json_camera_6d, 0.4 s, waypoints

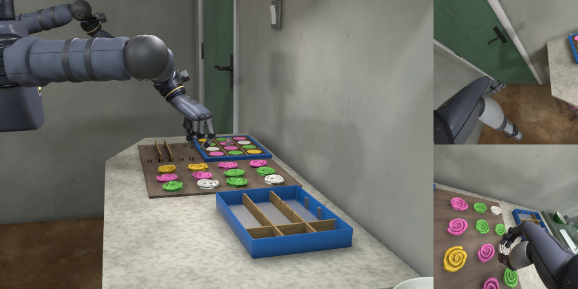R -48 -1 1368, 1 97 24, 90 9 -43, 18, tips 15 30 125, 24 63 125, 7 64 125, -10 40 66, -21 39 60. L -390 -293 1893, 0 97 24, -68 18 -71, 96, tips 15 12 123, 21 -106 124, 4 -106 125, -13 -107 122, -28 -104 102. Base. Camera 436, 0 -97 -24
{"right": {"position": [-0.048, -0.001, 1.368], "rotation": [0.442, -0.220, 0.870, 0.897, 0.095, -0.431], "gripper": 0.018, "thumb": [0.015, 0.030, 0.125], "index": [0.024, 0.063, 0.125], "middle": [0.007, 0.064, 0.125], "ring": [-0.010, 0.040, 0.066], "little": [-0.021, 0.039, 0.060]}, "left": {"position": [-0.390, -0.293, 1.893], "rotation": [0.732, 0.160, -0.663, -0.682, 0.176, -0.710], "gripper": 0.096, "thumb": [0.015, 0.012, 0.123], "index": [0.021, -0.106, 0.124], "middle": [0.004, -0.106, 0.125], "ring": [-0.013, -0.107, 0.122], "little": [-0.028, -0.104, 0.102]}, "base": [0.000, 0.000, 0.000]}

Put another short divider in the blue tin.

{"right": {"position": [-0.122, -0.034, 1.498], "rotation": [0.123, -0.241, 0.963, 0.992, 0.022, -0.122], "gripper": 0.018, "thumb": [0.015, 0.030, 0.124], "index": [0.024, 0.063, 0.125], "middle": [0.007, 0.064, 0.125], "ring": [-0.010, 0.041, 0.066], "little": [-0.021, 0.039, 0.059]}, "left": {"position": [-0.390, -0.293, 1.893], "rotation": [0.731, 0.160, -0.663, -0.682, 0.176, -0.710], "gripper": 0.096, "thumb": [0.015, 0.012, 0.123], "index": [0.021, -0.106, 0.124], "middle": [0.004, -0.106, 0.125], "ring": [-0.013, -0.107, 0.122], "little": [-0.028, -0.104, 0.102]}, "base": [0.000, 0.000, 0.000]}
